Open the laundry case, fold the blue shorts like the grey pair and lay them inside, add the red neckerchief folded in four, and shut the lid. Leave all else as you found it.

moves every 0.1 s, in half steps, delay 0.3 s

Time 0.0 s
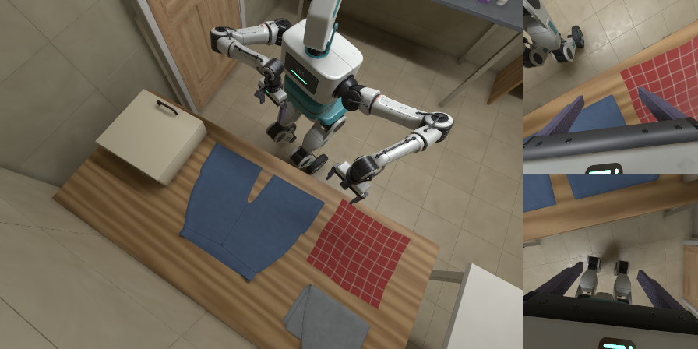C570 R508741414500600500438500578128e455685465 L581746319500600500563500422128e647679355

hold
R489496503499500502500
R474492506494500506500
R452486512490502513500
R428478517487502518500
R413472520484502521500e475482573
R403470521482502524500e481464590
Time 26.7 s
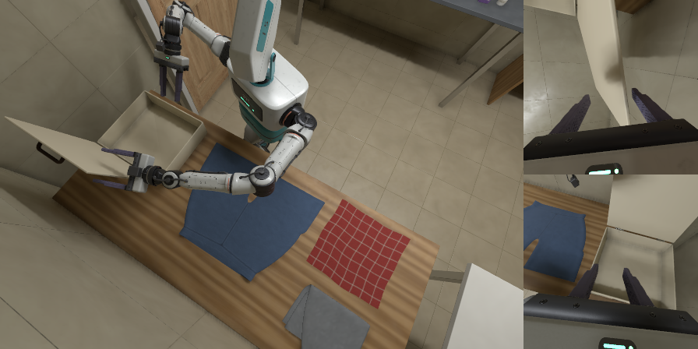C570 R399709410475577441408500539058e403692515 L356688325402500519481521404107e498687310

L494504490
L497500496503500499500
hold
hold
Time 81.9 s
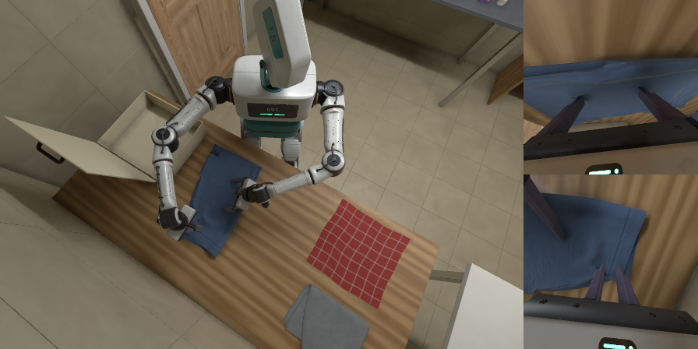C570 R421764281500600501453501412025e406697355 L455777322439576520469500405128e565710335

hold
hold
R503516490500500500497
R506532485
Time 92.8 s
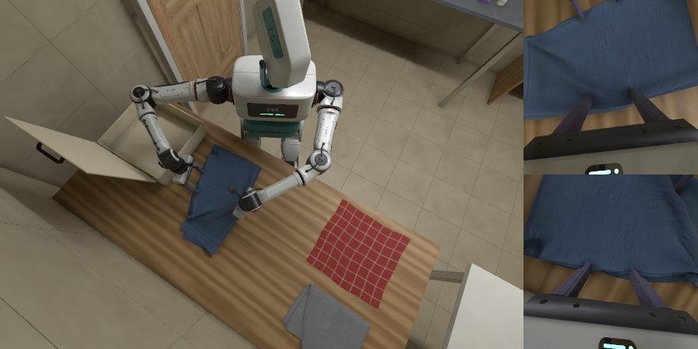C570 R419778339520598496477500403090e372706409 L468777310470594517550500587091e552713337

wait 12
R500508500500500500494 L503508499501500498494
hold
hold
hold
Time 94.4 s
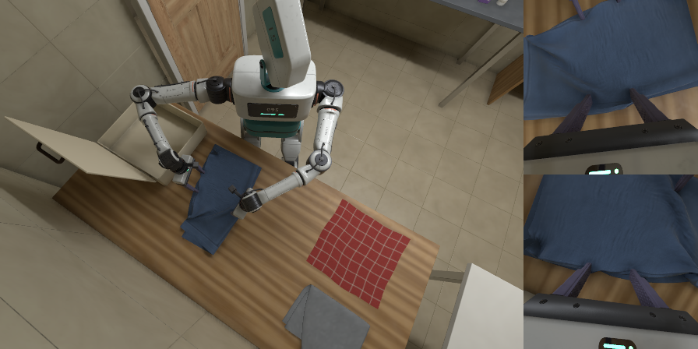C570 R419779339520598496477500403090e372706409 L468778310470594517550500586090e552713337

hold
hold
R500508500500500500492 L503508499500500500493
hold
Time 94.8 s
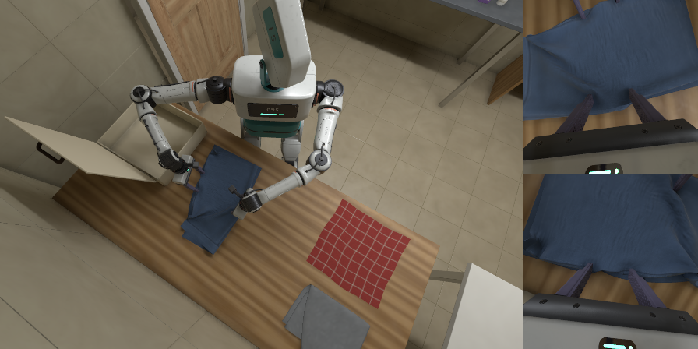C570 R419779339520598496477500403085e372706409 L468778310470594517550500586084e552713337

hold
hold
R500508500500500500493 L500508500501500498492
hold
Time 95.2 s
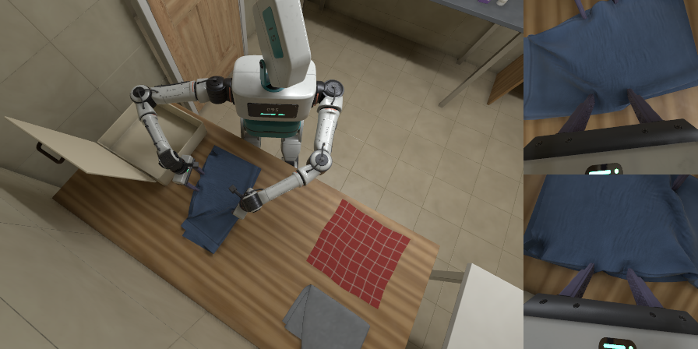C570 R419779339520598496477500403077e372706409 L468778310470594517550501586077e553713337

hold
hold
R500508500500500500492 L500508500498500499493
hold
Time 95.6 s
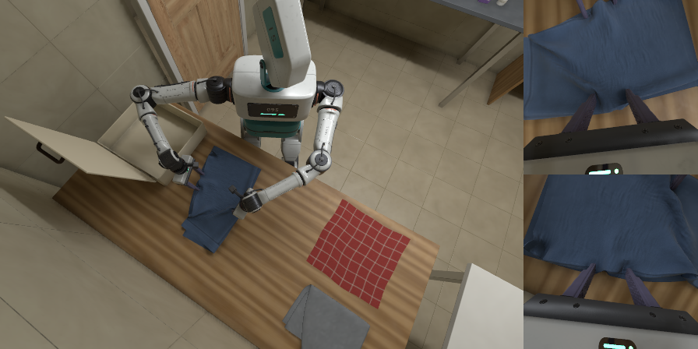C570 R419779339520598496477500403070e372706409 L468778310470594517550500586070e552713337

hold
hold
R499508502500500500493 L501508498501500498492
hold
hold
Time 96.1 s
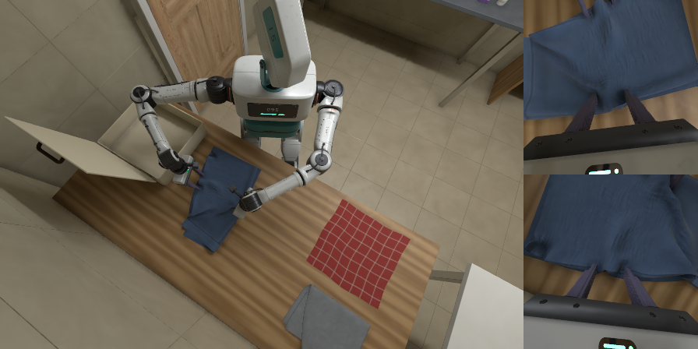C570 R419779339520598495477500403063e372706409 L468778310470594517550501586063e553713337

hold
R497508501500500500492 L503508499500498500493
hold
hold
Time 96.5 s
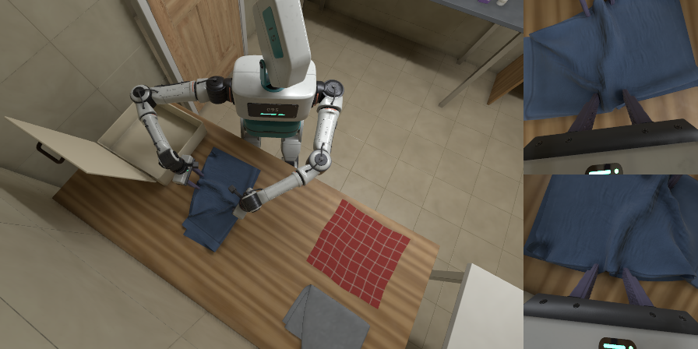C570 R419779339521598495478500403056e372706409 L468778310470594517551500586056e552713337

hold
R498508499499500502493 L500508500501500498492
hold
hold
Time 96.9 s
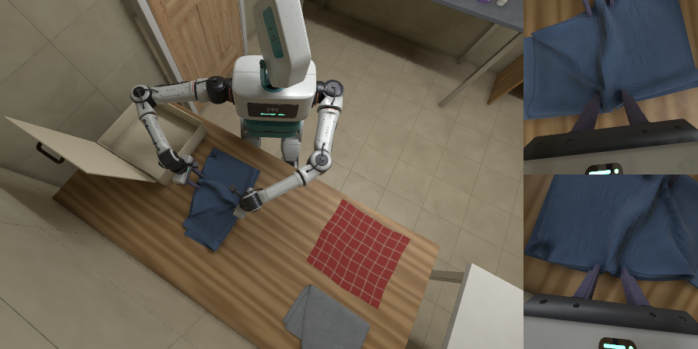C570 R419779339521598495478500403049e372706409 L468778310470594517550501587049e553713337

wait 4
R500508500500500500492 L501508498500500500493
hold
R497506501
hold
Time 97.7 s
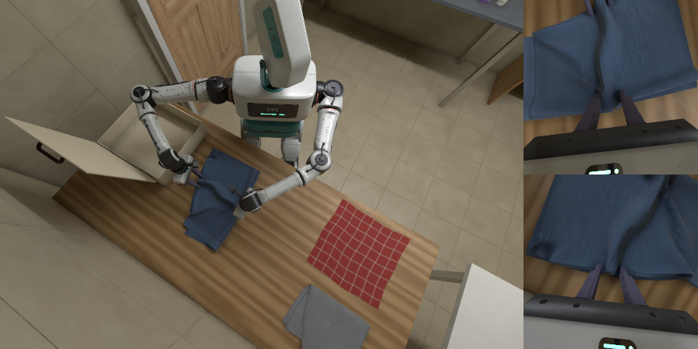C570 R419779339520598495478500402042e372706409 L468778310470594517550500587042e553713337

R498508499502502501504
hold
R500506500500500500493 L502508501501500498492
hold
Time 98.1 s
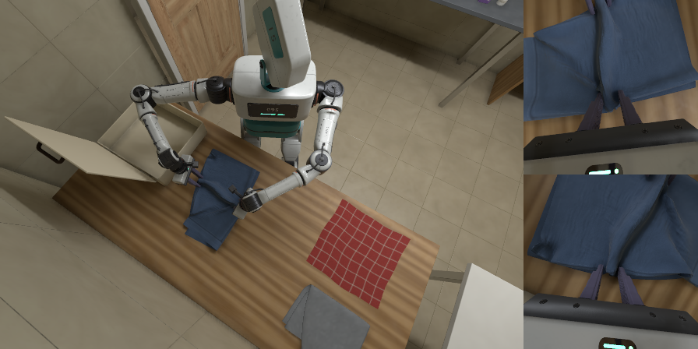C570 R419779339521598495478500403035e372706409 L468778310470594517550501587035e553713337

hold
hold
R497506501500500500492 L500508500500500500493
hold
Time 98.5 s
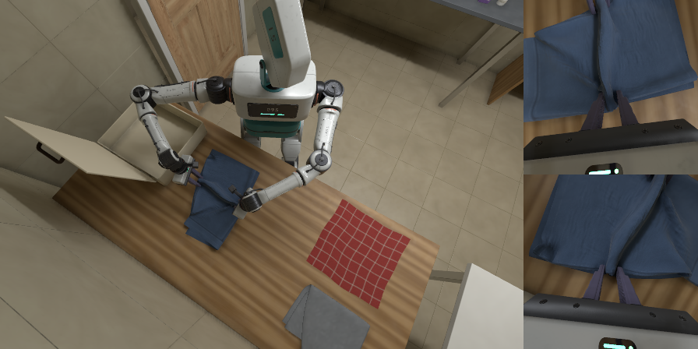C570 R419779339521598495477500403028e372706409 L468778310470594517550500587028e553713337

hold
hold
R499508502502500501490 L501508498501500498490
hold
hold
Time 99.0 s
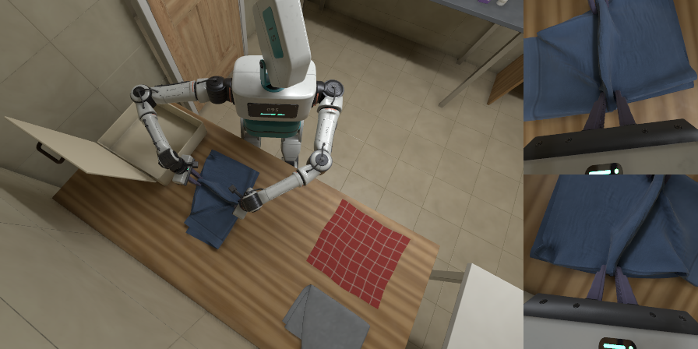C570 R419779339521598495478500403021e372706409 L468778310470594517550501587022e553713337

hold
R499508502502500501493 L503508499500500500493
R499508502502500501493 L503508499500500500493
R499508502502500501495 L503510499499500497495
